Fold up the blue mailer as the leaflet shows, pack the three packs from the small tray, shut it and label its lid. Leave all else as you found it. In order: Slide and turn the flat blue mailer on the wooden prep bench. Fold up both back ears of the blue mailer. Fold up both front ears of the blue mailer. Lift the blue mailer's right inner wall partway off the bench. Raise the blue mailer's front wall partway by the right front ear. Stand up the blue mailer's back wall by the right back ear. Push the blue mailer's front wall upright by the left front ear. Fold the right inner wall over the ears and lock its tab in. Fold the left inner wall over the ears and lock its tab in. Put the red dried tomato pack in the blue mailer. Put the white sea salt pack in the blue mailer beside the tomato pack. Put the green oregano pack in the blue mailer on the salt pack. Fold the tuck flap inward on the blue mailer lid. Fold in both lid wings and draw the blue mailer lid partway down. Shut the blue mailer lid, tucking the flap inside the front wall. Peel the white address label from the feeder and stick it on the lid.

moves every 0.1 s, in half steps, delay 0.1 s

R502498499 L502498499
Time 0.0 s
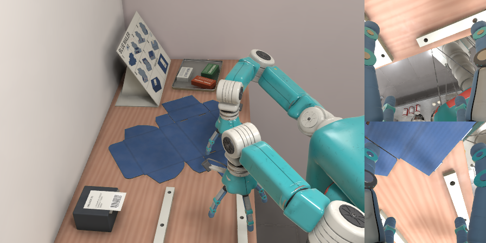C535 R529731536501600501530500405126t500427623i572500623m500572623r428500623e560690600 L527711450500600500469500595126t500573623i573500623m500427623r427500623e569669392

R502492499 L502492501
R502478501e502482499 L502478501e500488500
R502462501e502464501 L502460501e501474502
R502450499e500458500 L502448499e501464502
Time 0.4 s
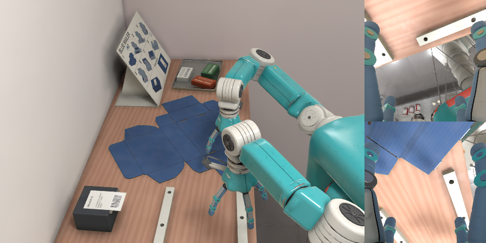C535 R530726536501600501530500405126t500427623i572500623m500572623r428500623e560687599 L527706450500600500469500595126t500573623i573500623m500427623r427500623e569666392

R502446499e498460499 L502448499e501460504
R500452500e500460500 L500454500e501460502
R500454500e500460500 L501454502e501462502
R502456499e500460500 L502454501e501462502
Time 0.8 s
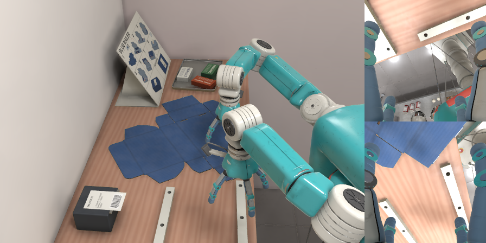C535 R529716536501600501530500405126t500427623i572500623m500572623r428500623e560677599 L527696450500600500469500595126t500573623i573500623m500427623r427500623e569657393

R502462501e502462501 L502462499e499466498
R502478501e502470501 L502480499e497478497
R500492500
L500498500
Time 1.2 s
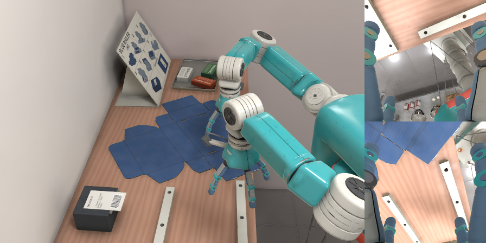C535 R530711536501600501530501405126t500427623i572500623m500572623r428500623e560672599 L527691450500600500469500595126t500573623i573500623m500427623r427500623e569652393

hold
hold
hold
hold
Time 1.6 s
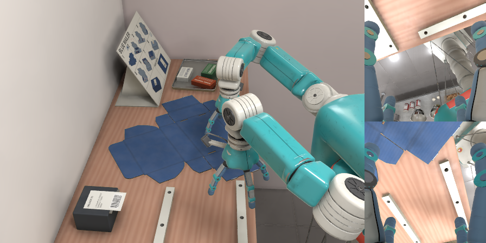C535 R529711536501600501530500405126t500427623i572500623m500572623r428500623e560672599 L527691450500600500469500595126t500573623i573500623m500427623r427500623e569652393

R503498495498498499500
R507500486493492496500
R510500477485488491500e497500497
R514500467481484489500e498500499
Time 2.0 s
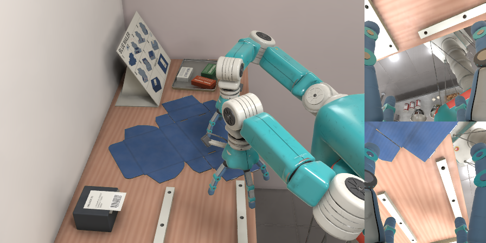C535 R531711533504600495535494407126t500427623i572500623m500572623r428500623e559672599 L527691450500600500469500595126t500573623i573500623m500427623r427500623e569652393

R516498459476480486500e493504498
R520496449469476483500e490504494
R522492441461476483500e493506496
R524484432454474483500e493504498
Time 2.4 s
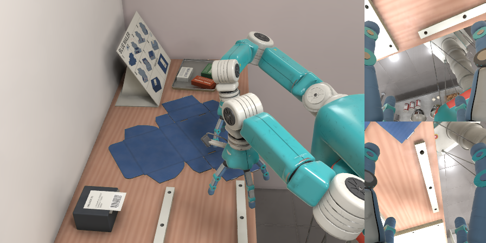C535 R535711521519595474548468418126t500427623i572500623m500572623r428500623e558673598 L527691450500600500469500595126t500573623i573500623m500427623r427500623e569652393

R522476426448474484500e488506493
R517464421443476486500e488506495
R512454418437482487500e488506493
R502444419433488488500e485510491
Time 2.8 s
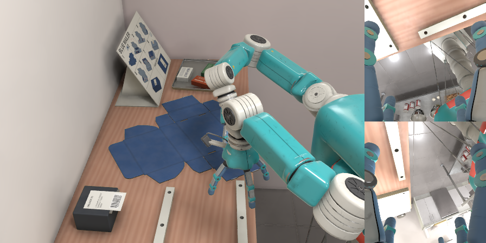C535 R539704504536574443554434448126t500427623i572500623m500572623r428500623e555674597 L527691450500600500469500595126t500573623i573500623m500427623r427500623e569652393

R490436422432494491500e483512490
R472428425429504496500e482510488
R453424430429516498500e482506486
R433428439435526498500e482506488
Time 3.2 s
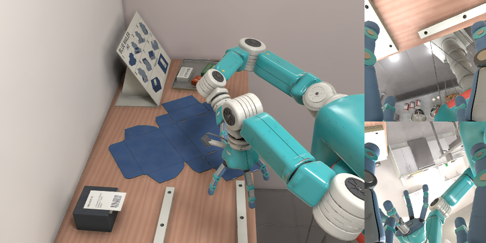C535 R534690488538539416551415484126t500427623i572500623m500572623r428500623e552676595 L527691450500600500469500595126t500573623i573500623m500427623r427500623e569652393

R411438451442538500500e482506486
R391452460451548502500e479508483
R375474472466556503500e479508483
R366500487480562501500e481506484
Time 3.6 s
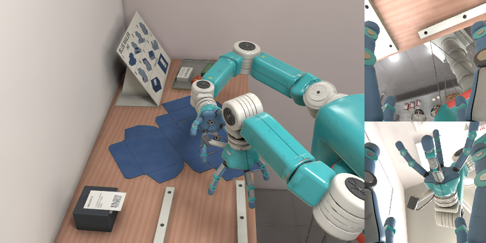C535 R513678477510502400550413503126t500427623i572500623m500572623r428500623e547677591 L527691450500600500469500595126t500573623i573500623m500427623r427500623e569652393

R361526499495566497500e481506484
R370542507508564490500e478506479
R390538506512558476500
R419526500510550460500e477496475
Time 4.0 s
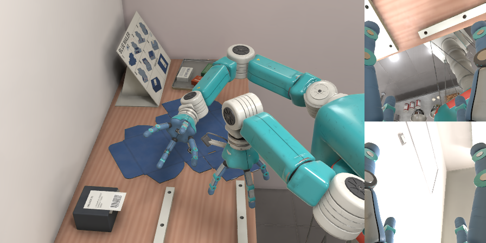C535 R480686477459504409538410479126t500427623i572500623m500572623r428500623e541678586 L527691450500600500469500595126t500573623i573500623m500427623r427500623e569652393

R445516496506546451500e476492471
R464522495509540448500e476490469
R477530500514536451500e477484469
R487546507525530452500e480484470
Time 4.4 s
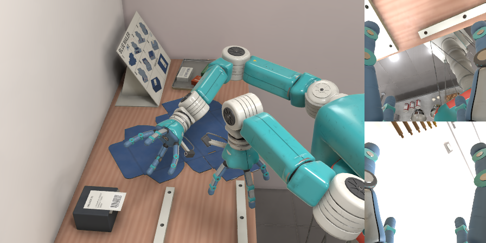C535 R470692477440530426495406466126t500427623i572500623m500572623r428500623e537676579 L527691450500600500469500595126t500573623i573500623m500427623r427500623e569652393

R498562517535524458500e482484472
R510568524542516462500e485484475
R522564529546510463500e485484473
R535556530546506461500
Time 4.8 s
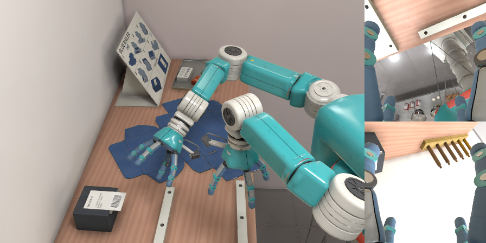C535 R471707482445566449464426443126t500427623i572500623m500572623r428500623e533672574 L527691450500600500469500595126t500573623i573500623m500427623r427500623e569652393

R545548530544500462500
R549538531542496464500
R551526530539494467500
R553518528533492469500e492482477
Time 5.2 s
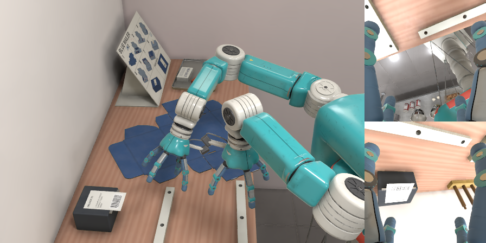C535 R482717489467591473450459424126t500427623i572500623m500572623r428500623e531669568 L527691450500600500469500595126t500573623i573500623m500427623r427500623e569652393

R552510526529490470500e495480481
R550504524526490473500e495484483
R543500522523490476500e496486485
R536496520519490479500
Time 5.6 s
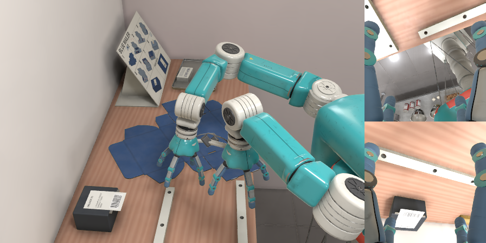C535 R491719494486598489450483415126t500427623i572500623m500572623r428500623e530666566 L527691450500600500469500595126t500573623i573500623m500427623r427500623e569652393

R531494515516492483500
R526494512511494487500
R517494508508496492500
R509494504505498495500
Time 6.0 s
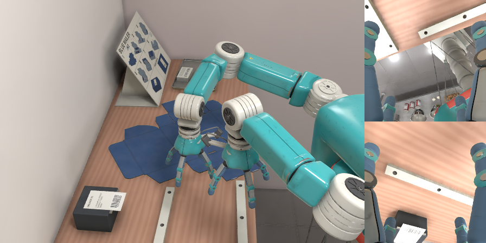C535 R498718498499600499454499411126t500427623i572500623m500572623r428500623e529664563 L527691450500600500469500595126t500573623i573500623m500427623r427500623e569652393

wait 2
R502498501
hold
B496500500
B485500500
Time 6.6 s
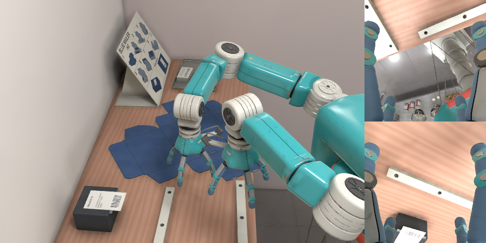C535 R498718498500600500454500411126t500427623i572500623m500572623r428500623e530664563 L527691450500600500469500595126t500573623i573500623m500427623r427500623e569652393

B475500500
B474500500
B484500500
B494500503
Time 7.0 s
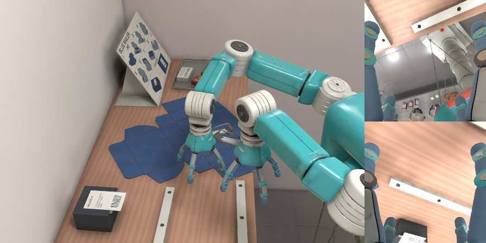C535 R509717501500600500454500411126t500427623i572500623m500572623r428500623e539664566 L538690453500600500469500595126t500573623i573500623m500427623r427500623e578652396

B498500512
B497500525
R510492499 B495501536
L511494501 B494502544
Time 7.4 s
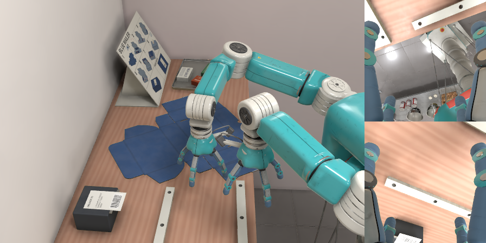C535 R507718496500600500458500409126t500427623i572500623m500572623r428500623e534664561 L538691449500600500465500594126t500573623i573500623m500427623r427500623e584652394

B494503555
R495500497 B493504565
L499498498 B492505573
B491508578
